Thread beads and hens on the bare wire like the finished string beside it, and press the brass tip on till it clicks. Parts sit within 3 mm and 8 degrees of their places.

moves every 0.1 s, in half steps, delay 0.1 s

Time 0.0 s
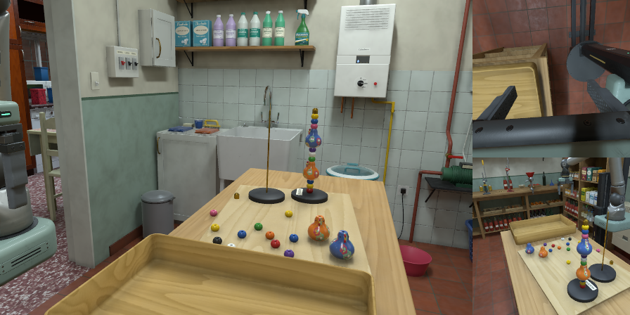C513 R414542363500600500406500533110e370459439

hold
R504502508497498500500
R507504523493492502495
R515508545486484504500
R522512566481480505496
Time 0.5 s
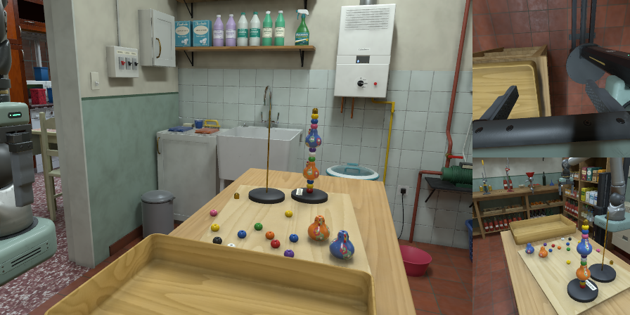C513 R415542366499600496404500529105e368458440

R526512580476476504500
R529512582476474504497
R529514582475472503500
R532514582475472503496
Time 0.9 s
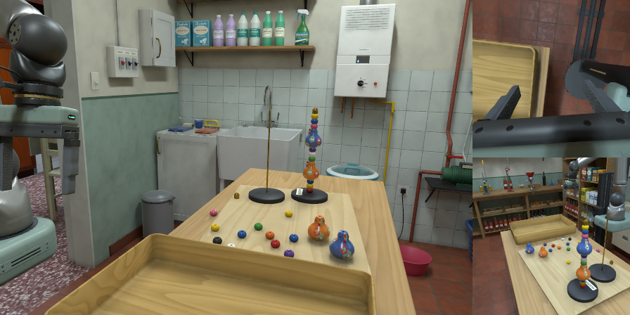C513 R421545384498598478401500510098e354457445

R531514583474474500500
R532514582476474499496
R531512583476474499500
R534512583474474497497
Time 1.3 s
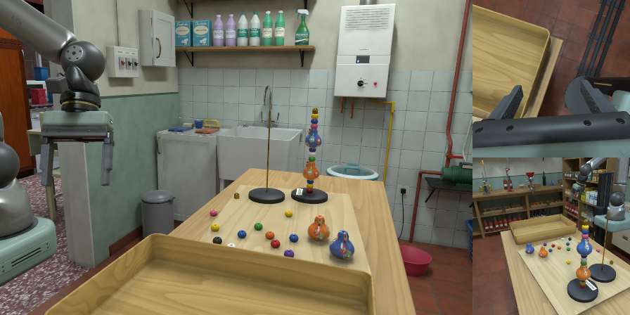C513 R428548402505591459401500489090e346457446

R535512584475474496500
R533512584477474494496
R533512584478474493500
R535512584478472493497
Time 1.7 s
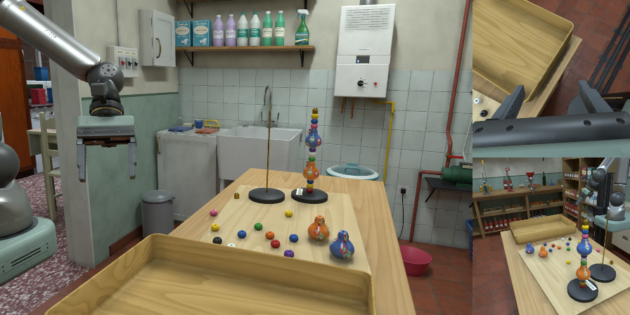C513 R435551421518581444405500469083e346457448

R537512585477472490500
R536512587477474490496
R536512587479474488500
R536512587478474485496
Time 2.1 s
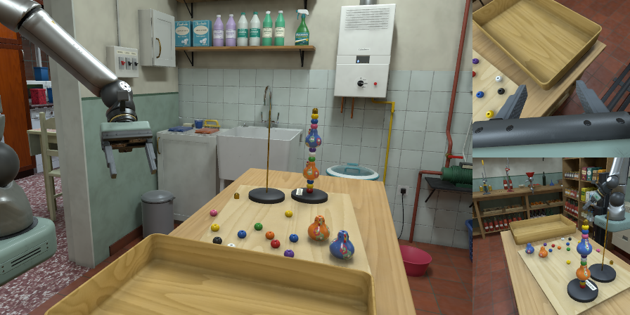C513 R443553440536569437413500451076e354457451

R536510587478472485500
R536510590481472485497
R536510590482474484500
R536510590481474482496
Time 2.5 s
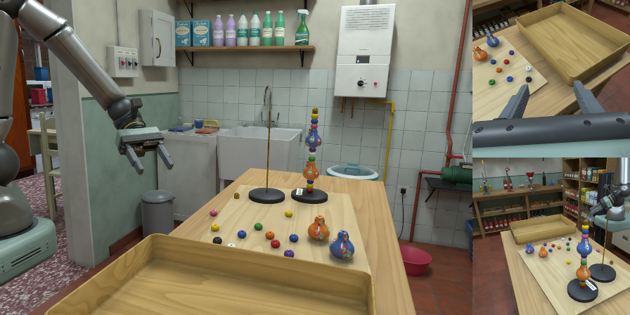C513 R451556460556553437425500434069e367458458

R538510591482472481500e566522545
R536510593485472480497
R536508590485474480500
R533508590485474480500
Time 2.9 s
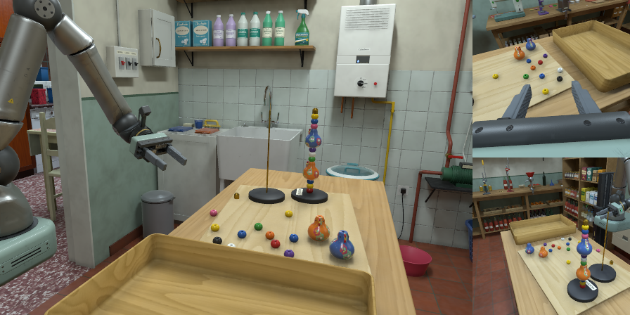C513 R459558480575536444440500420062e381463469

R529508576488478483500
R521506555493484487500
R511502531496490492500
R504500511498496496497
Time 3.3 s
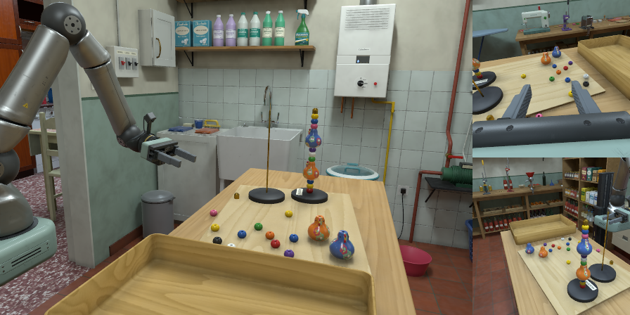C513 R464559495586522454452500412062e390469480

R500500500500498500497
hold
R498500499500500500500
hold
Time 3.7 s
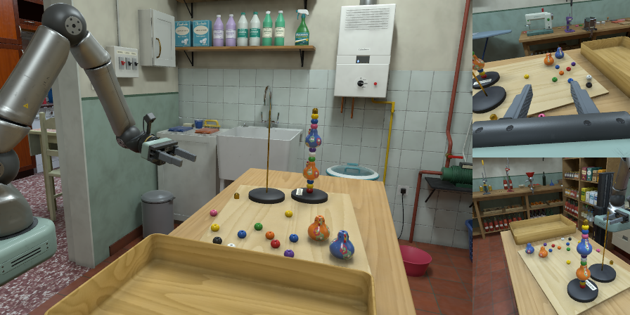C513 R464559496587522455454500411059e390470480

hold
R502500497
R514506488500502503500
R527512476503506505497
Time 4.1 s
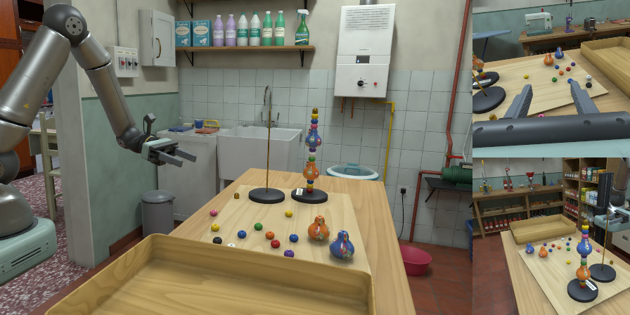C513 R465559495586522454453500412059e391470480

R548520456505510509500
R564528441509512515500
R575534434510514516500e539510470
R576534433510514516496e545514469
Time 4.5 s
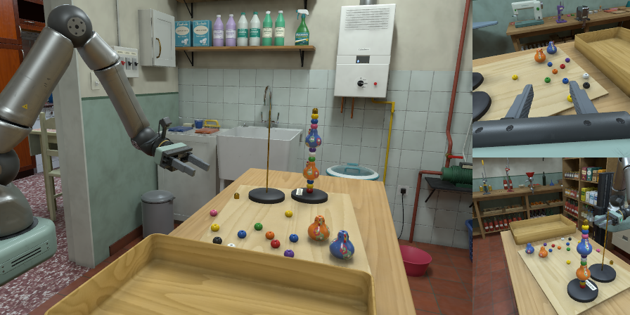C513 R476564485580531449446500416056e395471478

R576534430510514516500e542516472
R576534430512514514500e542518472
R576534433512514514500e544522471
R576534433513514516495
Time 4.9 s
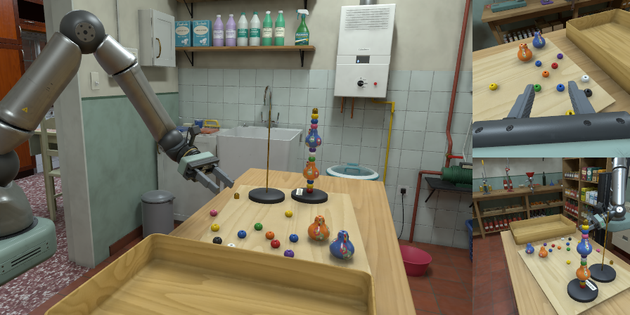C513 R494572470569544443437500422052e405475471

R576532433514514514500
R573532433513514513500
R572534435513512513500
R568530439514512511497
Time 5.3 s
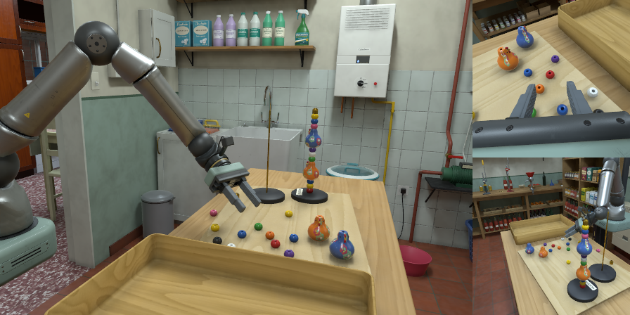C513 R510580455557557441429500430047e416482465

R554522454511510509500e539534467
R534514473506506505500e525524474
R516506487
hold
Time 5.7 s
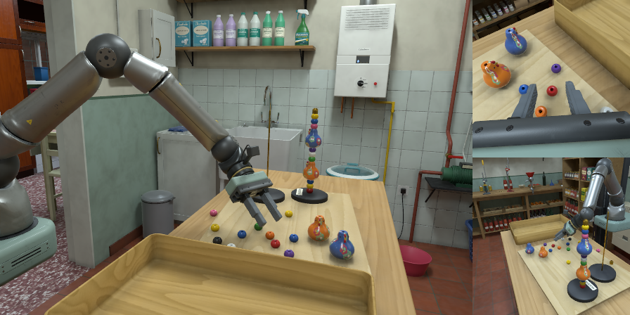C513 R521584446550564442424500435044e424489459

hold
hold
R502512497
R507526491
R514544486
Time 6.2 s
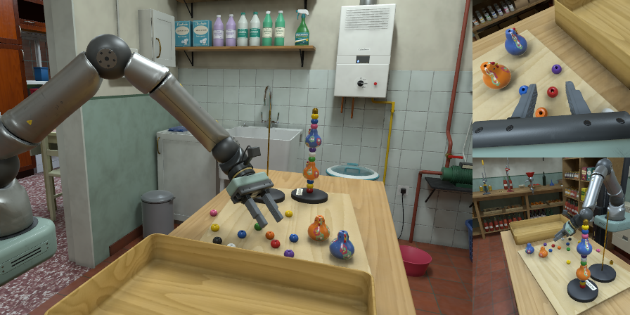C513 R521585446550564442424500435044e425490458

R514552483
R510544487
R504526495
R500512500
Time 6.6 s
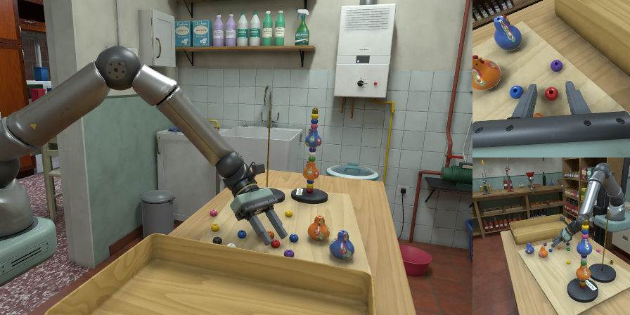C513 R524595442550564442424500435044e430496459

hold
hold
R500500500500500500460
R500500500500500500460
R500500500500500500460
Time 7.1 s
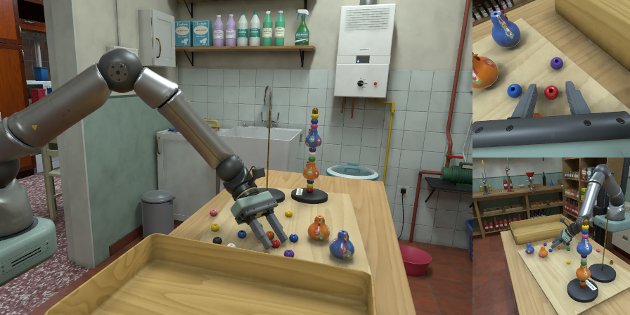C513 R524596442550564442424500435044e431497459

R500500500500500500477
R500498500
R500484500
R500466503
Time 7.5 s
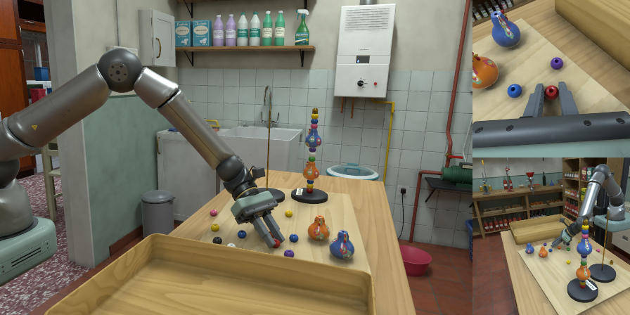C513 R524596442550564442424500435022e431497459

R501440518500496500500
R504422537500492500500e470462496
R505420558500488500500e469464501
R507426572500484500500e473470509
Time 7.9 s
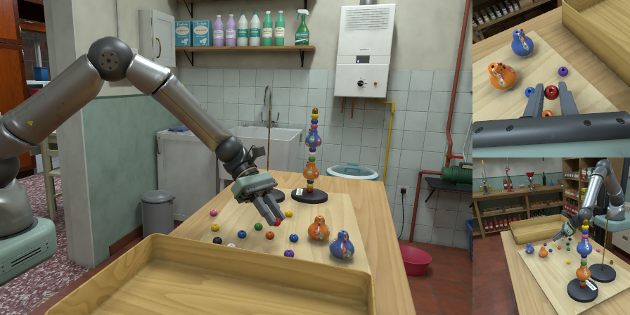C513 R524582448553564444427500431022e426491458

R508430580500482500500
R508430583500480500500
R508430583500480500500
R508430580500482500500
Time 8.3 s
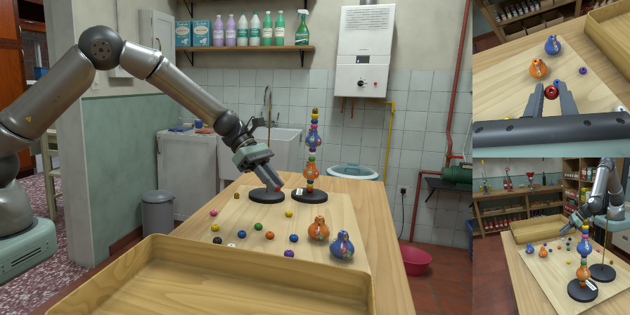C513 R526566466560564452438500422022e420484461

R507430582500482500500
R508430580500482500500
R508430580500482500500
R508432580500482500500e494496508
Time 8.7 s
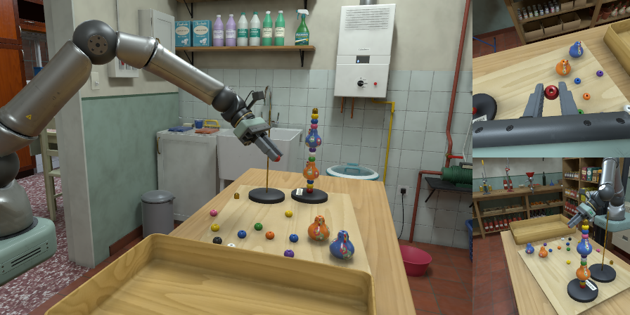C513 R527550484566564461449500414022e415481464

R507430582500480500500
R508430580500480500500
R507430585500482500500
R505430583501482498500
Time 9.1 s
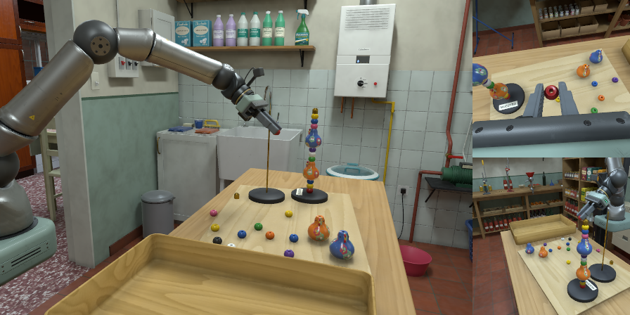C513 R529535502571565471462500407022e414481467

R507430582501482498500
R508430580500482500500
R508434580500482500500
R506438573500482500500
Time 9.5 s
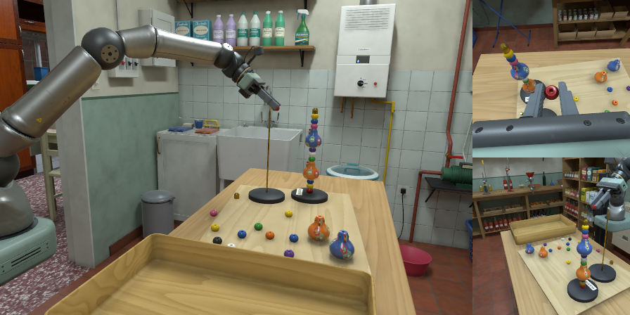C513 R530519520574565481475500403022e416484473

R504452557501486498500
R504470537500492497500
R502486517
R500494503500498500500
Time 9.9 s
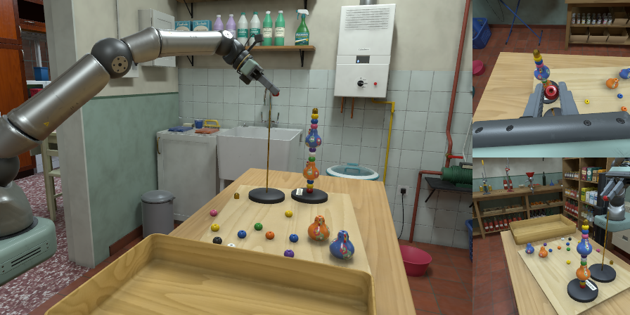C513 R531510531576564487484500401022e418489481

hold
R500500500
R499502502
R489512501
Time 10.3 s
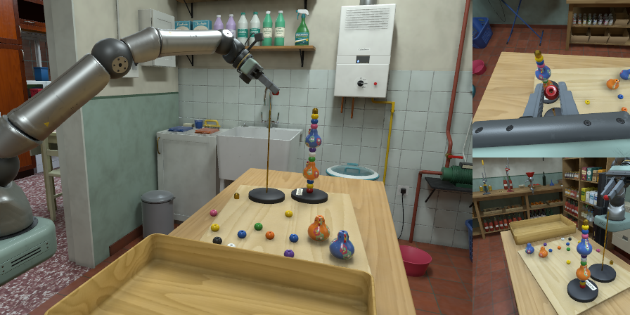C513 R531510531576564488484500401022e418489481

R478522503
R479540504e491484483
R490556503
R497552500
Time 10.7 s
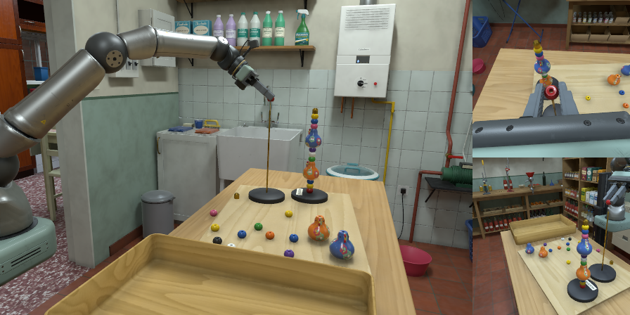C513 R527517532576564488484500401022e416486478

R497538500
R500550500
R503570500
R500588500
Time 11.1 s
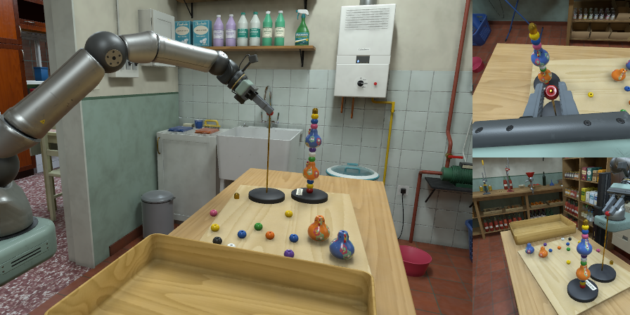C513 R527528532576564488484500401022e416486477

R500598500
R500602500e516518505
R500602500e519522508
R500602500e520526513
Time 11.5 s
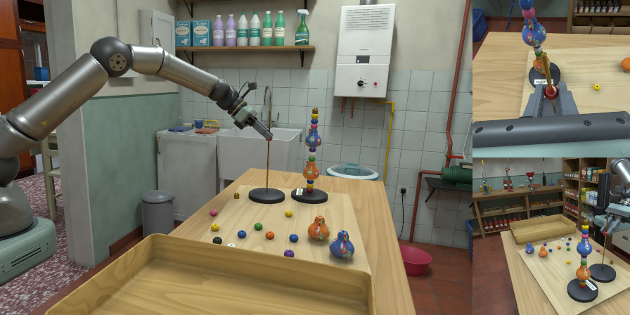C513 R527550532576564488484500401022e419488478

R500602500e519530518
R500604500e521534519
R500602500e522536520
R500598500e521540522
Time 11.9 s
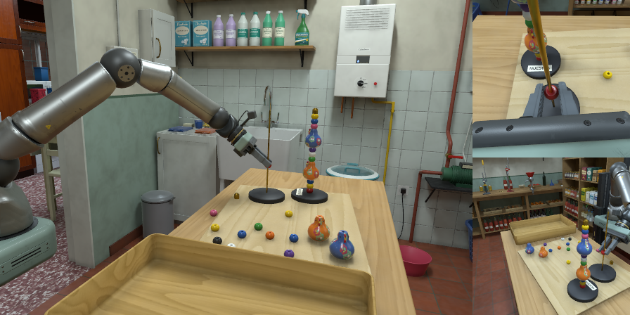C513 R527573532576564488484500401022e423495482

R500592500e519540521
R500570500e516532515
R500542500
R500518500
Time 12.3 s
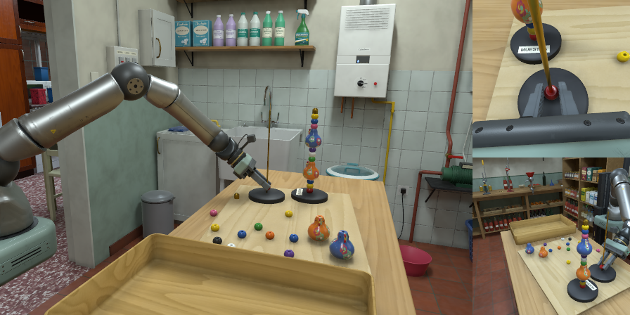C513 R527590532576564488484500401022e427503486

R500504500
hold
hold
R500500500500500500522
hold
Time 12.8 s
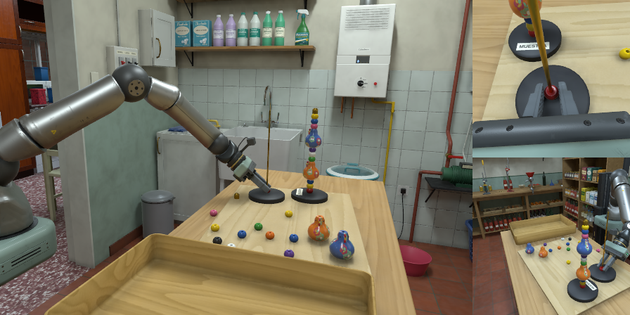C513 R527591532576564488484500401022e428504486

hold
hold
R497500500
R486496502
R472490503
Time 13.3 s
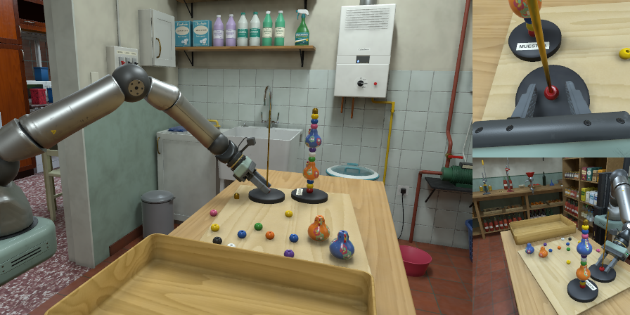C513 R527592532576564488484500401044e428504487

R454484497500502500500
R447480483
R465480457500504500500
R492486430500506500500
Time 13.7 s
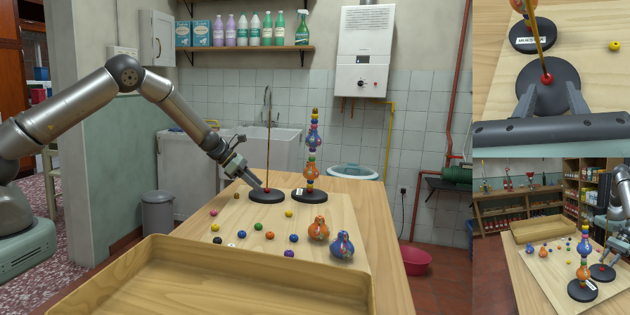C513 R518588530576564487484500401044e422497486

R516490413500508500500e498478458
R526488406500508500500e505484455
R538490407499508502500e509492459
R546492414499510502500e514500463
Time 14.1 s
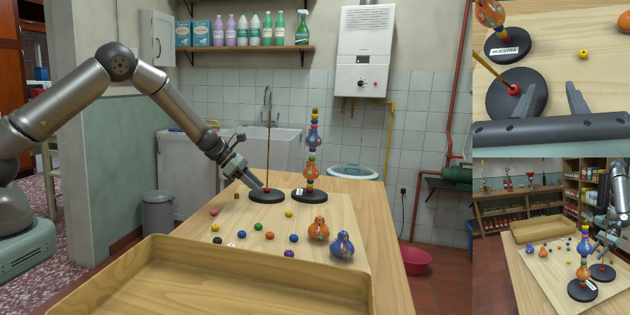C513 R520585513575564484478500402044e421491478

R554498423500510500500
R558498434500508500500
R547500453
R533502475500502500500
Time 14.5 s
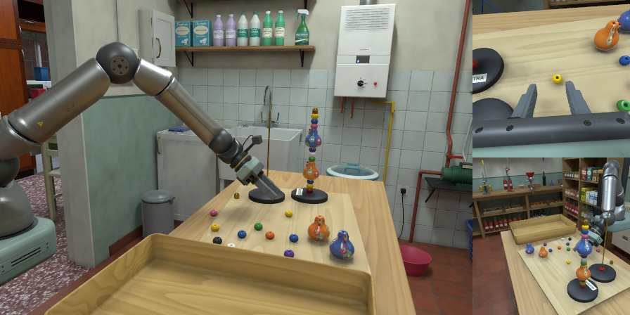C513 R531584496573564478472500404044e425493471

R516500490
hold
hold
hold
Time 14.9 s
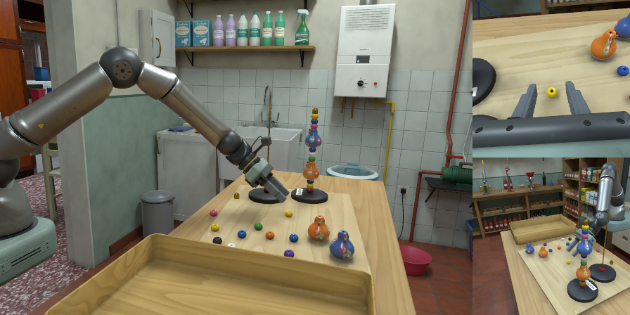C513 R535584492573564478471500404044e427495470

hold
R506512499
R511526499
R517542495
R521548493
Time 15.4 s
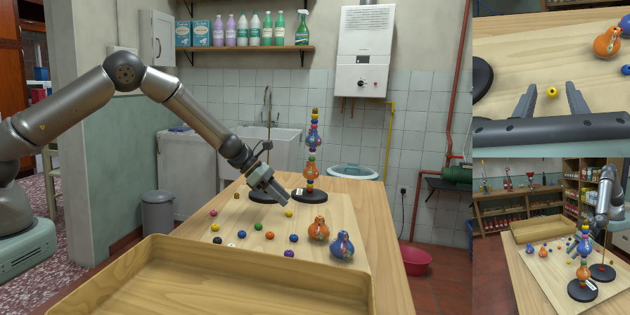C513 R537588492573564478471500404044e429497470

R517542495
R506528499
R500512500
hold
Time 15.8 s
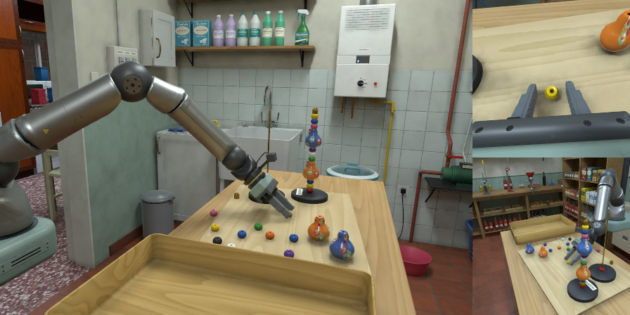C513 R540596491573564478471500404044e432503472

hold
R498500499500502500460
R500500500500502500460
R500500500500500500464e501500493
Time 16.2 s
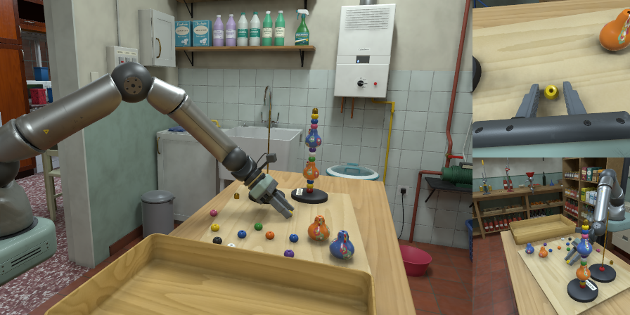C513 R540597491573564477470500405023e433504472

hold
R501496498
R500484503
R499466502
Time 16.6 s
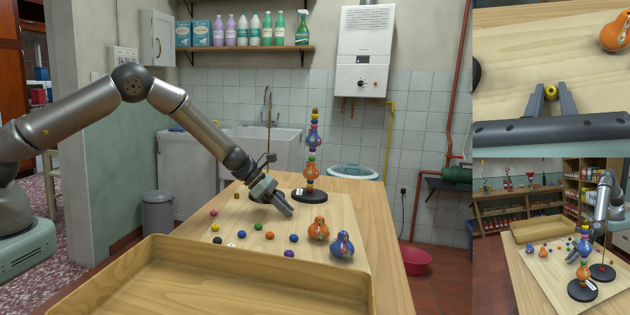C513 R540596491573564477470500405021e433504471

R495440506
R490418515500498500500
R483406525500496500500
R480406532500496500500e466454488
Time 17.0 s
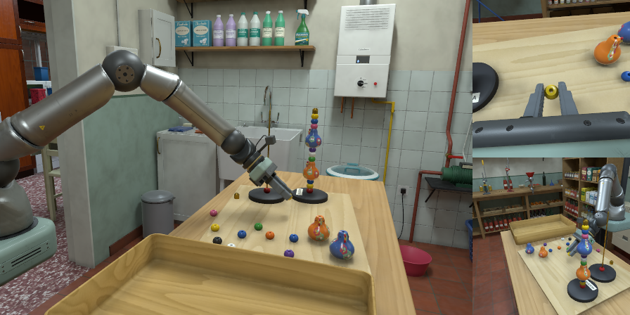C513 R538581493573564478471500404021e429497470

R479406537500496500500e467458490
R477406535500496500500e466460491
R477406535500496500500
R479408537500496500500
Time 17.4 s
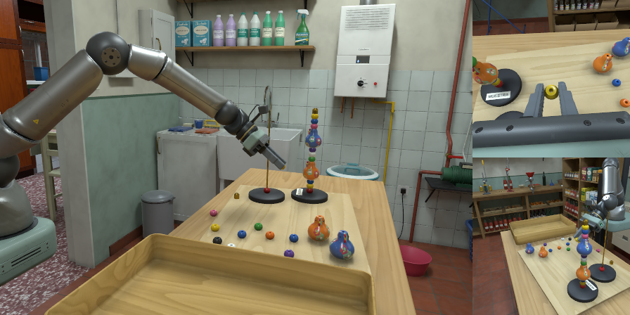C513 R533560501574564481475500403021e421487468

R477408538500496500500
R479406539500496500500
R479406542500494500500
R482410545500494500500
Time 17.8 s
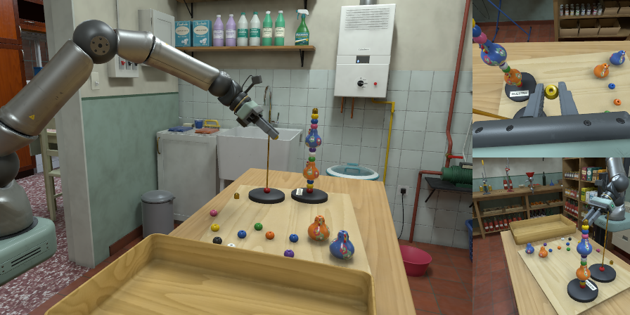C513 R528539510575564483478500402021e414480468

R486410550500496500500
R492416555500496500500
R499424563500496500500e512518527
R503436567500496500500e523530536
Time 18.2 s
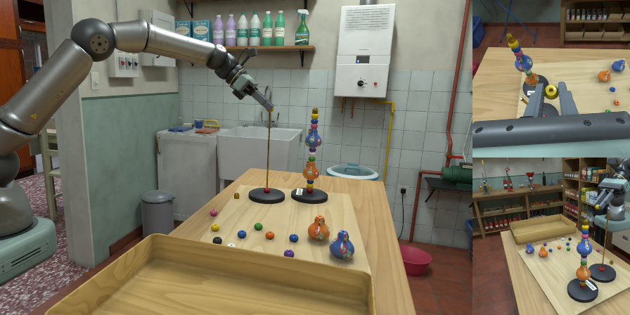C513 R525520521575564486482500402021e411479471

R509460553500496500500e520530536
R510480536
R506492518
hold
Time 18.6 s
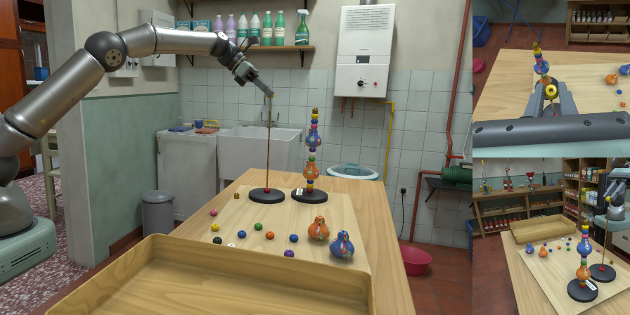C513 R527512532575565488484500401021e415485478

hold
hold
R500516500
R500534500
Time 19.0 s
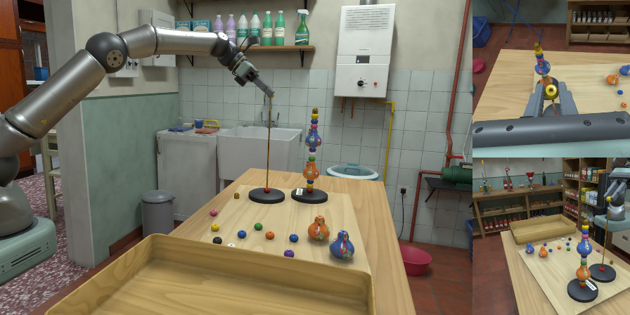C513 R527512532575565488484500401021e416486479

R500544500
R500546500
R499546502
R500550500
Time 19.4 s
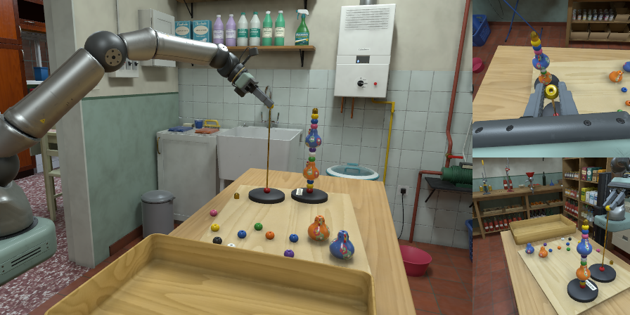C513 R527522532575564488484500401021e416485478

R500568500
R502590501
R502602501e514516501
R499604502e518520504
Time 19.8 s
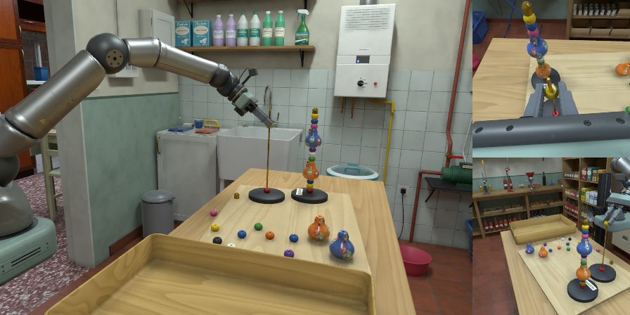C513 R527539532575565488484500401021e417486478

R498604499
R499604502
R500604500
R500606500
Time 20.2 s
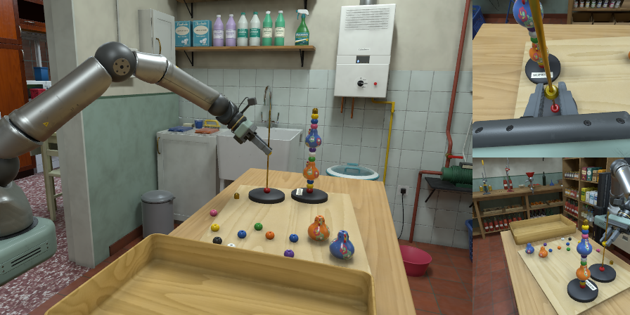C513 R527562532575565488484500401021e420491481

R500602500e524538519
R500594500e522538515
R500572500e514530514
R499544502e508520512
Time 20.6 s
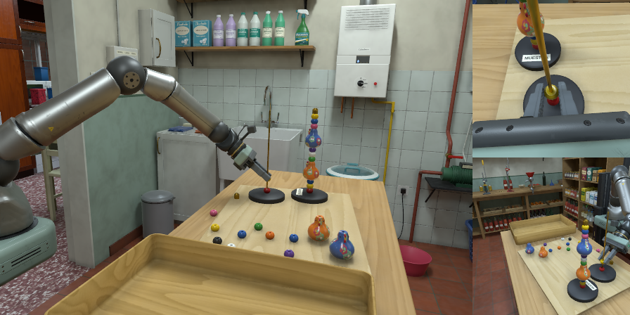C513 R527584532575565488484500401021e425499485

R500518500e503508502
hold
hold
R500500500
R500500500498500499523
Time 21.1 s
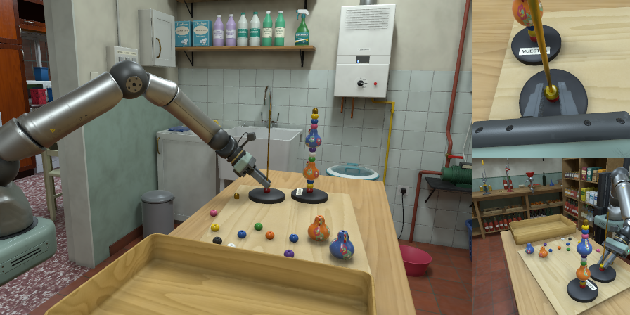C513 R527587532575565488484500401021e426502486

hold
hold
hold
R497500500
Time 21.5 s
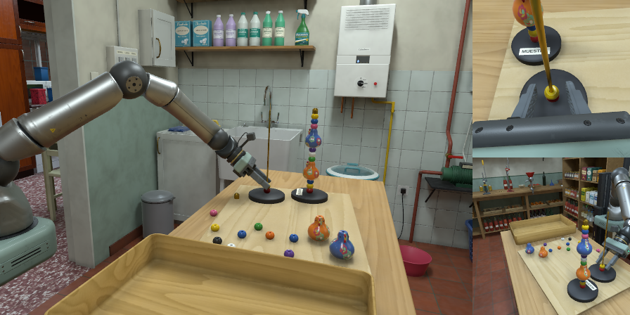C513 R527588532576564487484500401044e426502487

R483494502
R468490502
R453484486
R449482462500502500500
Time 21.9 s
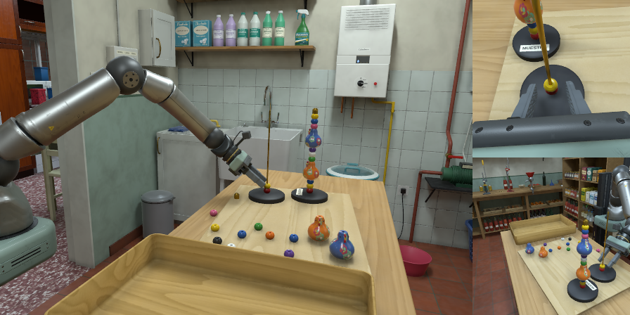C513 R522586532576564487484500401044e424499487

R469486430500504500500
R495494404502506501500e489464453
R511498389502506501500e497472446
R514498389500506500500e497478452
